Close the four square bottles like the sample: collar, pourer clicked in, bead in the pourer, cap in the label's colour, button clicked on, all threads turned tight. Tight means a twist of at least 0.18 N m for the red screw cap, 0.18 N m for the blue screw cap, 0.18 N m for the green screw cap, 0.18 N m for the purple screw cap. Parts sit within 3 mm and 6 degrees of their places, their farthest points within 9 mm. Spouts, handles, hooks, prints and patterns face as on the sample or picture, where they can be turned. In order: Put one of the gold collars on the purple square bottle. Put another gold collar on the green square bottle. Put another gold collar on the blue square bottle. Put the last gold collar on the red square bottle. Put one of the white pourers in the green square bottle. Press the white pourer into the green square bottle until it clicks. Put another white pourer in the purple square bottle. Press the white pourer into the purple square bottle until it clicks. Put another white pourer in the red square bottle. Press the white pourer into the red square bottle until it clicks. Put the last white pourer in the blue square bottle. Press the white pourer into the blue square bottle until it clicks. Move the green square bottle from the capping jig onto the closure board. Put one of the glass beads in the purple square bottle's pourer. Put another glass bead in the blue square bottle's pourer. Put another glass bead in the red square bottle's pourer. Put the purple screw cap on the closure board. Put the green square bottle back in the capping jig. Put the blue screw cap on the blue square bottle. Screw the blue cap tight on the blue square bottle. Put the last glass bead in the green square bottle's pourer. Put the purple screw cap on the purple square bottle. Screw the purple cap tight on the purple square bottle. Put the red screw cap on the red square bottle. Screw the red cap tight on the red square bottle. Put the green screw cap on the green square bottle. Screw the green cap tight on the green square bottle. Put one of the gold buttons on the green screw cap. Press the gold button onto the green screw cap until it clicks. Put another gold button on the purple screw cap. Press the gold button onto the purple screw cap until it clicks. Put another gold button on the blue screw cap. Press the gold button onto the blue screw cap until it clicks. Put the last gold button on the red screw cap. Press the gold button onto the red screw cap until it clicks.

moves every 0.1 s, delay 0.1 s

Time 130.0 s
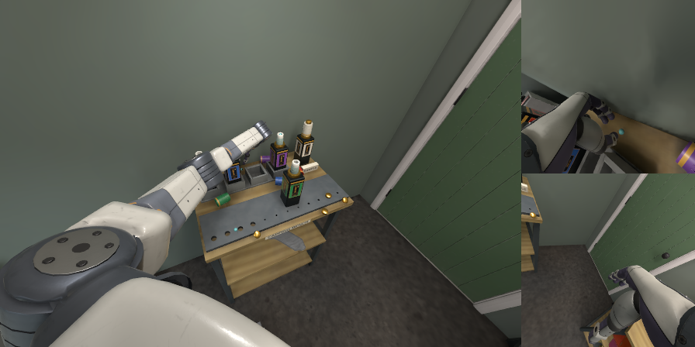C544 R645594250500600500553500585096t515488623i521606624m504606625r487607622l472604602e599490181 L475647423499600503596502472023t515472624i524434626m506434625r490460566l478461559e458589342 E532544

hold
L501510501
L501521501
L501525500
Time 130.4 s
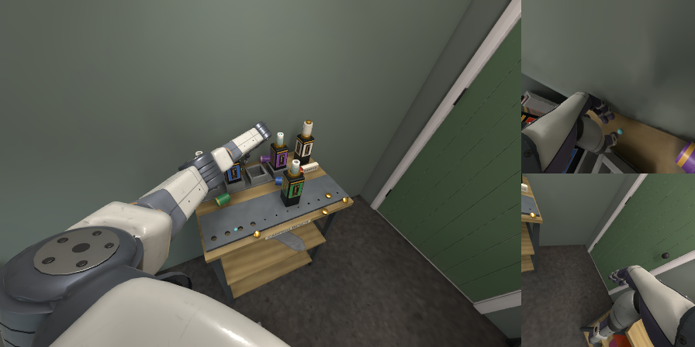C544 R645594250500600500553500585096t515488623i521606624m504606625r487607622l472604602e599490181 L475649423499600503596502472023t515472624i524434626m506434625r490460566l478461559e459589343 E532544

L500522500
L500516501
L500509501
L500504500
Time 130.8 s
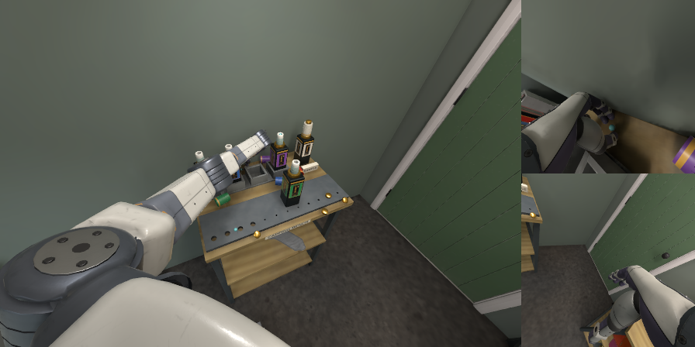C544 R645594250500600500553500585096t515488623i521606624m504606625r487607622l472604602e599490181 L475657423499600503596502472023t515472624i524434626m506434625r490460566l478461559e465590341 E532544

hold
hold
hold
Lt500496500i500506500m500505500
hold
